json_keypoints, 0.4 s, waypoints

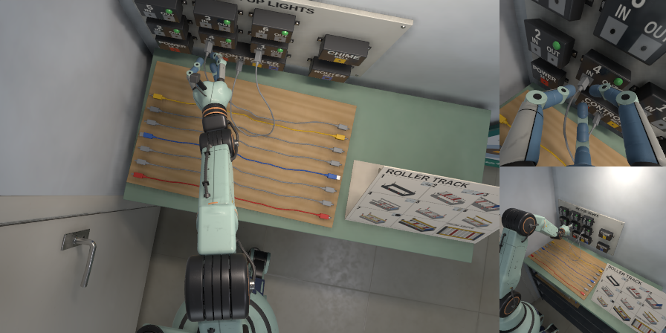R 670 170 1090, 89 28 -37, 24 -96 -16, 26, tips 0 -21 147, 18 10 146, -18 10 147. Base. Camera 347 27 2015, 8 -1 -100, 17 -98 2
{"arm": {"points": [564.0, 136.3, 1133.8, 665.1, 191.7, 1093.3, 675.9, 147.6, 1086.1], "thumb": [0.0, -21.4, 146.7], "index": [17.7, 10.2, 146.4], "middle": [-18.5, 10.4, 146.6]}, "base": [0.0, 0.0, 0.000]}

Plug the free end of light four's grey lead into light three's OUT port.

{"arm": {"points": [519.9, 118.3, 1136.2, 625.3, 161.5, 1092.2, 631.4, 115.9, 1086.4], "thumb": [0.0, -21.3, 146.8], "index": [18.4, 10.4, 146.5], "middle": [-18.9, 10.8, 146.7]}}
